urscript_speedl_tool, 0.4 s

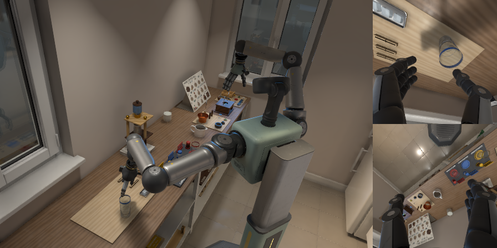R 368 637 1564, 0 100 0, -87 0 -50, 126, tips 0 -75 145, 23 74 147, 0 74 147, -23 74 147. L -228 1023 1012, -23 97 2, -8 0 -100, 75, tips 0 47 145, 23 -46 147, 0 -46 146, -23 -46 147. Base. Camera 1198, 5 52 85, 100 -9 0

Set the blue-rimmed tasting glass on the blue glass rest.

speedl(in_tool([0.001, 0.000, 0.000, 0.00, 0.00, 0.00]), a=5) # right
rq_move(0) # right
set_thumb([0.000, 0.000, 0.000]) # right
set_index([0.000, 0.000, 0.000]) # right
set_middle([0.000, 0.000, 0.000]) # right
set_ring([0.000, 0.000, 0.000]) # right
speedl(in_tool([0.024, 0.079, 0.023, -0.05, -0.05, -0.14]), a=5) # left
rq_move(101) # left
set_thumb([0.000, 0.000, 0.000]) # left
set_index([0.000, 0.000, 0.000]) # left
set_middle([0.000, 0.000, 0.000]) # left
set_ring([0.000, 0.000, 0.000]) # left
set_base([0.000, 0.000, 0.000])
